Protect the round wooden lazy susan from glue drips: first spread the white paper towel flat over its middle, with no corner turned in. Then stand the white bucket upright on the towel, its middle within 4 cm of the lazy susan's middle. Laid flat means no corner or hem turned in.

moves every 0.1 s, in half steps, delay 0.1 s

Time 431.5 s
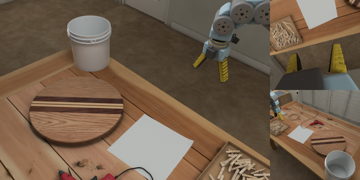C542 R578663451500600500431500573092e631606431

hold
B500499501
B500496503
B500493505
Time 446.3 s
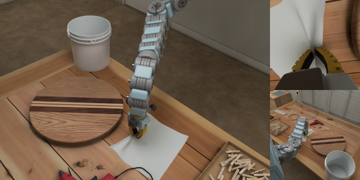C542 R511743443500600499423500563004e525666498

R485426509
R467430520
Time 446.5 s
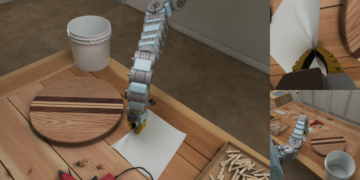C542 R509735444500600499423500563004e524662500

R447440532500498500500
R426462544e449476535
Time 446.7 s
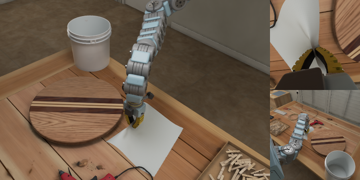C542 R504728447499600498422501563004e521659503

R413486553500498500500
R407496556501496502500
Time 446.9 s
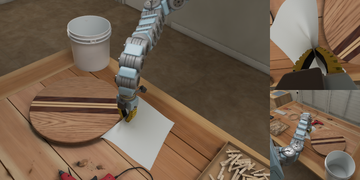C542 R494726453499600498422500562004e515657508

R408500557498496501500
R407500556498498501500
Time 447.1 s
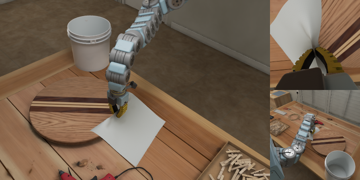C542 R484726459498600497421500561004e509657513

R406500557498498501500
R406498554499496503500
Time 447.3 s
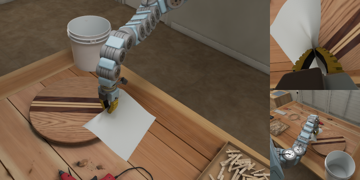C542 R474726465498600497420501560004e502657518

R407500556499496503500
R409500555497498502500e442492544
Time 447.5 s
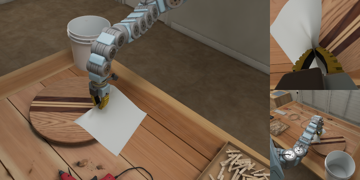C542 R464726472497600496419500559004e496656522

R409500555497498502500
R407500556498496504500
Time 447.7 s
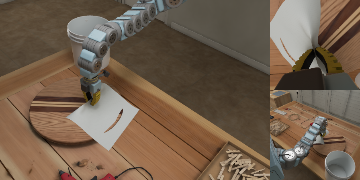C542 R453726478497600495419500558004e490655527

R411504554
R419512551498498501500
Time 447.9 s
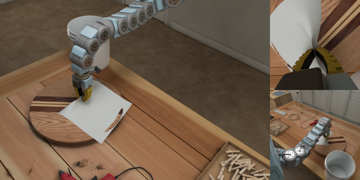C542 R443726484496600494418500557004e483655530

R428520543
R437528535498498504500
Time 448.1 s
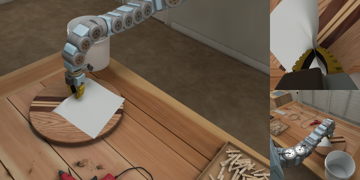C542 R435729489497600494418501557004e478654533

R448530529
R462536523
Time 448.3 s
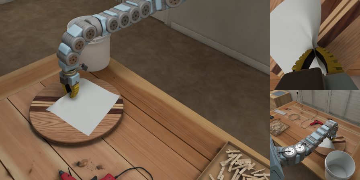C542 R429732492496600493417500556004e474654534

R472534515
R485532507
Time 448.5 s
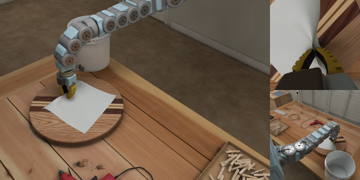C542 R426735494496600493417500556004e472655533

R497528502
hold
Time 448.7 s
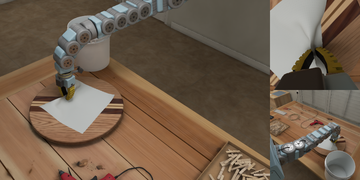C542 R425738495495600493417500556004e472656532

R503506501500498500500
R501504502
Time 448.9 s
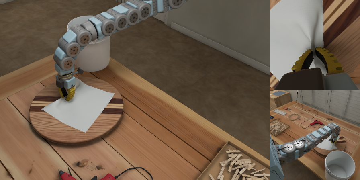C542 R425739494495600492417500556004e472656532

R501504502500500500500
hold
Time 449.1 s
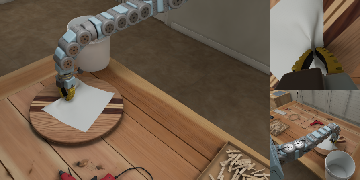C542 R425739494495600492417500556004e472657532

hold
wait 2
R502502499500500500513
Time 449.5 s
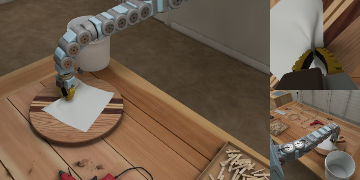C542 R425739495495600492417500556004e472657532

R502500499500500500530
hold
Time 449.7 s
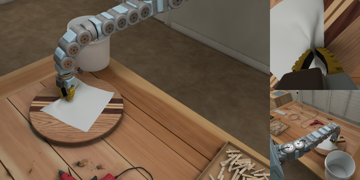C542 R425738494495600492417500556022e472656532

R503502501502500499528
hold
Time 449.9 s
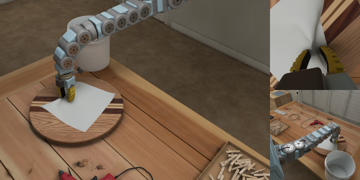C542 R425738494495600493417500556045e472656532

R504502500500500500500
hold
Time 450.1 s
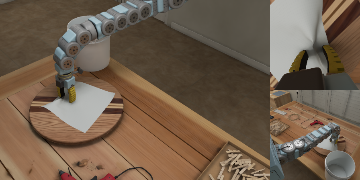C542 R425738494495600493417500556051e472656532

R501502502500500500517
R502504499
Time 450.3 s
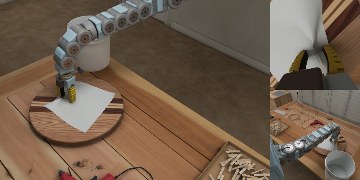C542 R425738494495600493417500556063e472656532

hold
R503504501500500500497
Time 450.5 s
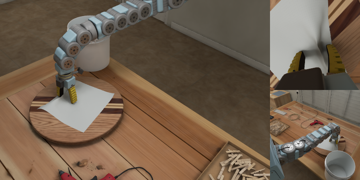C542 R425738494495600493417500556069e472656532

hold
R501504502
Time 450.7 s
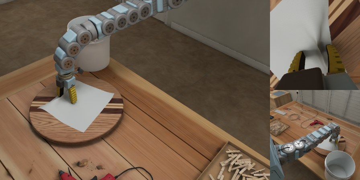C542 R425738494495600493417500556068e472656533

hold
hold
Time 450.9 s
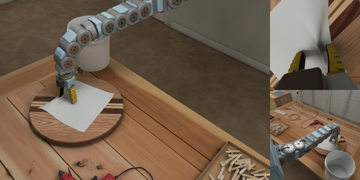C542 R425738494495600493417500556068e472656532

R501500502
R501478502
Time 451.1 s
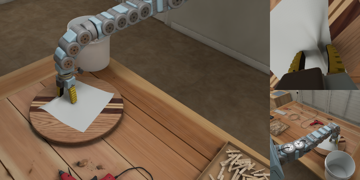C542 R425738494495600493417500556067e472656533

R500452500
R499432498
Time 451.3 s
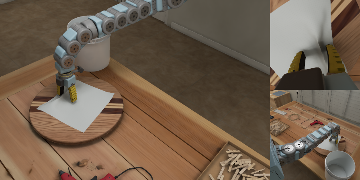C542 R426733495494600493417499556067e472653534

R500426500
R499432503e497456511
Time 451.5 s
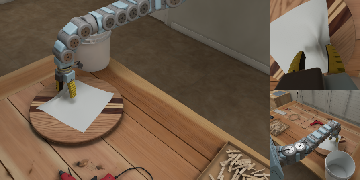C542 R426725494494600493417499556067e472649536

R497440499
R496462498
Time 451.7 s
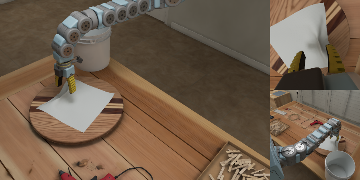C542 R426719494494600493417499556067e472645537

R500488500
R503500501
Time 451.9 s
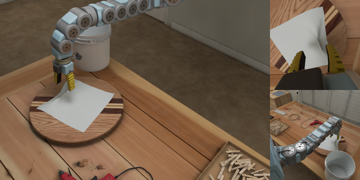C542 R425717494494600493417500556067e472644537

hold
B501500500
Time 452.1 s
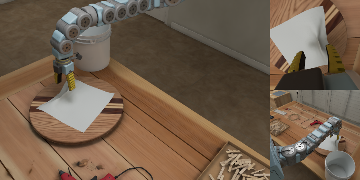C542 R426717494495600493417500556067e472644537

B505502497
B514506492
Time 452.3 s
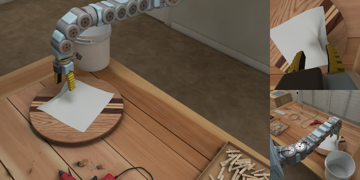C542 R426717494495600493417500556067e472644536

B524510487
B534514482
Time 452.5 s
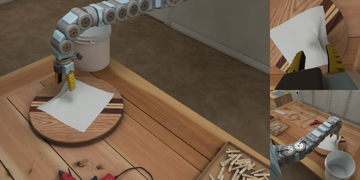C542 R427717493495600493418500558067e474644534

B542517477
B549521473
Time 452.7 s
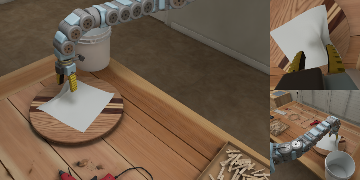C542 R430717491494600493420500561067e478644531

B554525470
B557528468
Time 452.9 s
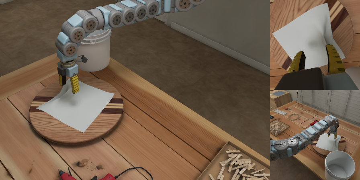C542 R434717489494600493423500564067e484644526

B558530467
B557531467
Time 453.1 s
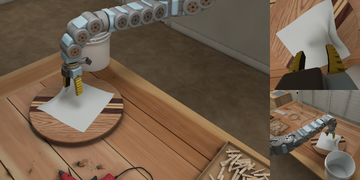C542 R438717486494600493427500568067e490644521

B555532468
B552532469
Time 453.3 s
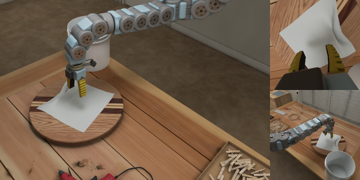C542 R443717484493600494430500572067e497644516

B547530472
B541528475
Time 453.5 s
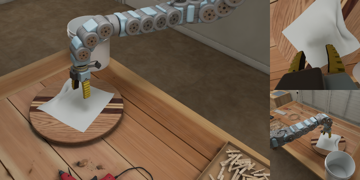C542 R448717482493600494433500575067e503644511

B533524479
B525519484
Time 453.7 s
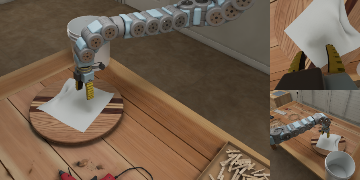C542 R452717481493600494436500577067e508644508

B517513489
B509506494
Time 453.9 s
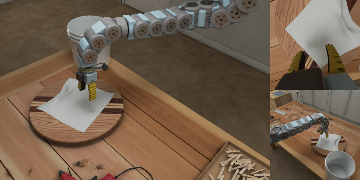C542 R454717480493600494437500578067e511644507

hold
hold
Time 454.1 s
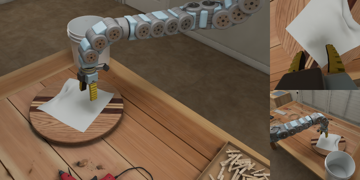C542 R454717480493600494438500578067e511644506

hold
hold
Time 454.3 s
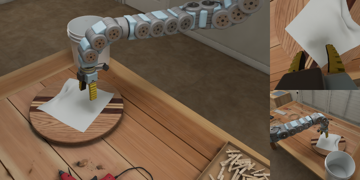C542 R454717480493600495438500578067e511644507

hold
R500496503
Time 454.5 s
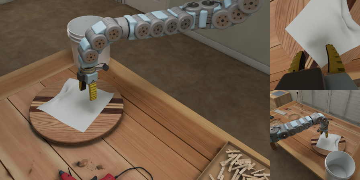C542 R454717480493600495438500578067e511644507

R498478514500500503500
R496456529502498504500
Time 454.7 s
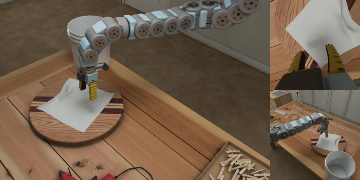C542 R454715481492600495438499578067e511644508

R496438544502498507500
R493424553505498510500
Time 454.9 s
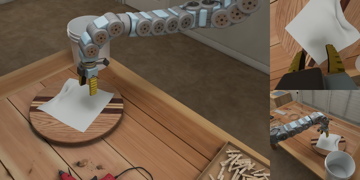C542 R454708486489599495437497578067e513642512

R495420563505498510500
R494420564505498510500e518468543
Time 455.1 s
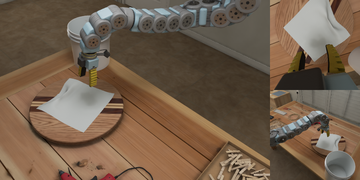C542 R453699492485599497437493577067e516640516

R497426572508498509500e517466544
R499430577509498511500e521468546
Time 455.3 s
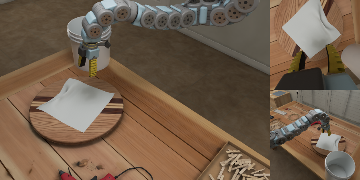C542 R453691500481598499437488576067e518636521

R502436582509498511500
R505446588512496511500e526488540
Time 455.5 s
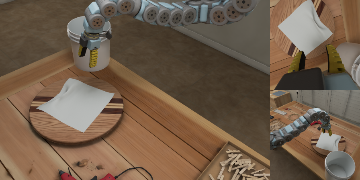C542 R453684509476597502437483576067e521633526

R508458593515498510500e527510521
R511470593516498509497e528526501
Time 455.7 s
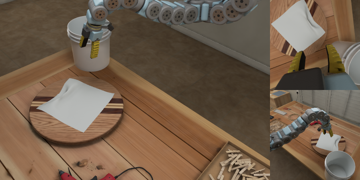C542 R454679519472596507437476574067e524634529

R514486587516498506500e524538482
R513496579516500506500e518542468
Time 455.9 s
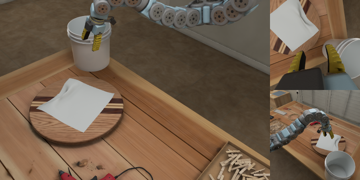C542 R456677529469594512437470572065e527638528

R517500574517500505500e516538464
R525502586520502504500e515536462
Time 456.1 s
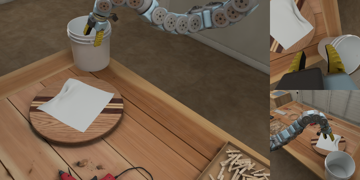C542 R457676537466593516438465570065e529643524

R530502596521502503500e509538463
R537504597523502501500e498540469
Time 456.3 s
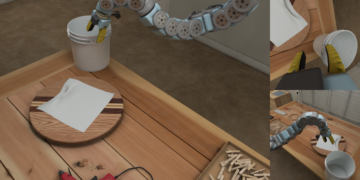C542 R461676547465591522439460568065e531646521

R536502589523504499500e494540476
R532500569520504499500
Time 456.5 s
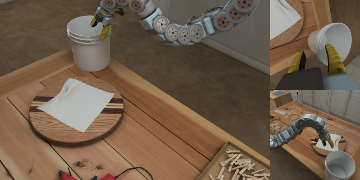C542 R465677557465589529439455566065e530651519

R521498548515502498500
R513500525
